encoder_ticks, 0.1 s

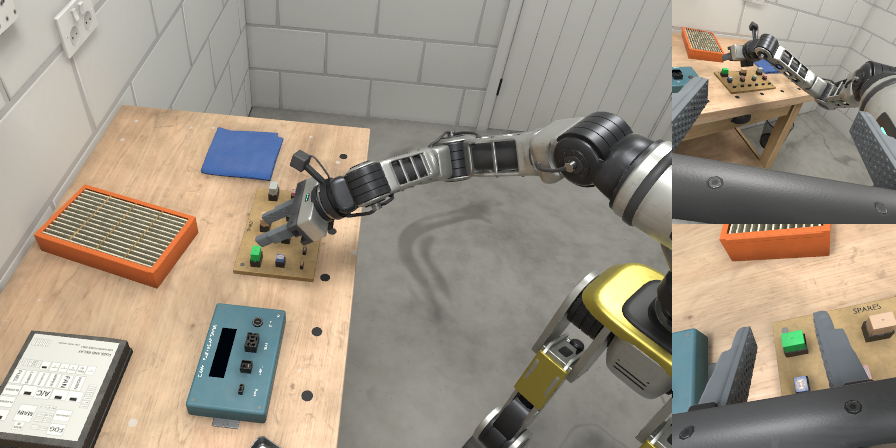R joints -7 53 18 116 -164 80 51, 432 -545 987, 56 -57 -60, -71 -71 0, 45. L joints 31 33 7 141 -66 72 -3, 273 85 1236, 4 -100 -7, -99 -4 13, 110. Torso joints 436. Camera 802 54 1714, -46 -53 -71, -78 63 4
1968,2648,2255,3369,183,2956,2632,45,2403,2426,2127,3650,1299,2872,2016,110,436

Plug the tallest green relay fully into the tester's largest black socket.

1961,2656,2245,3359,183,2940,2646,45,2404,2426,2126,3650,1298,2872,2017,110,436
